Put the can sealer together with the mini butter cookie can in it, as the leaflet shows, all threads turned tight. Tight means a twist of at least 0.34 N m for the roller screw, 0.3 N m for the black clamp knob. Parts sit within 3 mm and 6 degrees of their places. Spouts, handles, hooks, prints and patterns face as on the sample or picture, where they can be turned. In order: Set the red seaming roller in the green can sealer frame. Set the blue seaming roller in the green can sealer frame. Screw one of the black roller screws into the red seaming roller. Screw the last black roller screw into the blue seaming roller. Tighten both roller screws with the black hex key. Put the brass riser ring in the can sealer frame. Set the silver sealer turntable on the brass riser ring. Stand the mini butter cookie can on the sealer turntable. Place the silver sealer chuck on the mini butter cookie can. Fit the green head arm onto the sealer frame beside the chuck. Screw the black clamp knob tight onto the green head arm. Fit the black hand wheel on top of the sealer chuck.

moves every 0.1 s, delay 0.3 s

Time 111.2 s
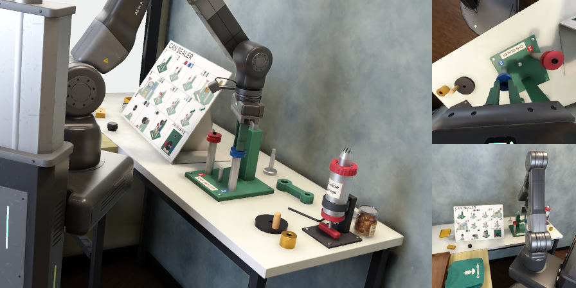C519 R533626616500600500470500595017e477495606

R499499499500441500500
R499499500500442500500
R499499500500442500500
R499500500500442500500
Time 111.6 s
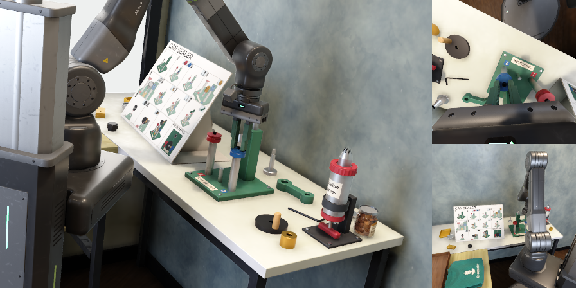C519 R533627616500600500407500537017e477495606

R499500500500446500483
R499499500500466500500
R499499500
R499499500500498500500
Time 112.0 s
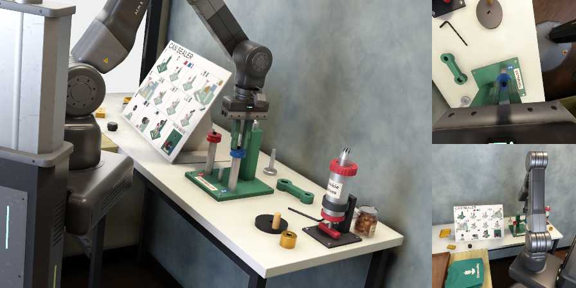C519 R533626616500600500412500453017e477495606

hold
hold
R499500500500504500500
R499500500500525500500
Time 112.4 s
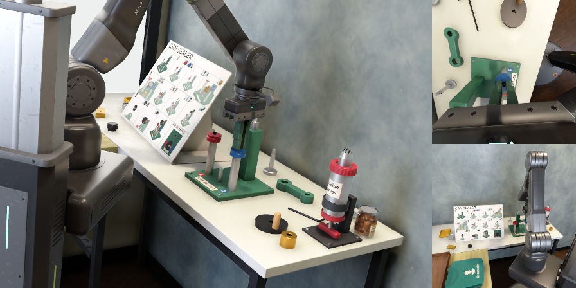C519 R533626616500600500430500428009e477495606

R499500500500547499500
R499500500500556499500
R499500500500558500500
R499500500500558500500
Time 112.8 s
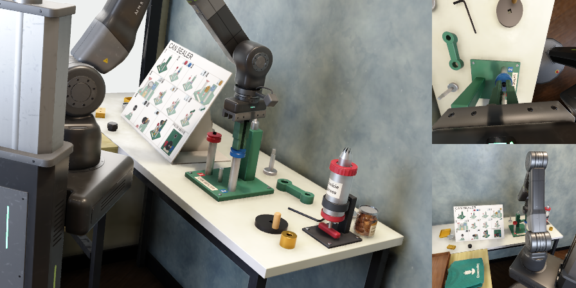C519 R533626616500600500420500440009e477495606

R499500500500558500500
R499500500500558500500
R500500500500558499500
R500500500500558499500
